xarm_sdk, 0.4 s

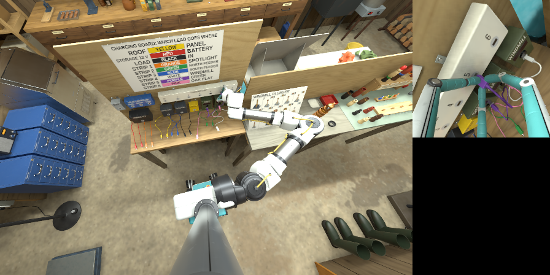R 654 -291 244, 71 -3 -70, -70 4 -71, 12, tips 0 -8 197, 12 7 198, -12 9 198. Base. Camera 36 -24 1048, 37 -9 -93, -24 -97 0
arm.set_servo_cartesian([653.8, -291.0, 244.2, -134.6, 0.2, -93.0])
arm.set_gripper_position(56)
arm.move_thumb(0.0, -8.0, 196.7)
arm.move_index(12.0, 7.1, 197.8)
arm.move_middle(-11.7, 8.8, 198.0)
base.move(0.0, 0.0, 0.0)

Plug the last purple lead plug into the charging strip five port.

arm.set_servo_cartesian([660.0, -291.7, 246.2, -134.3, 0.2, -93.0])
arm.set_gripper_position(22)
arm.move_thumb(0.0, 0.9, 192.8)
arm.move_index(-8.9, -5.4, 188.8)
arm.move_middle(8.5, -5.0, 189.0)
base.move(0.0, 0.1, 0.0)
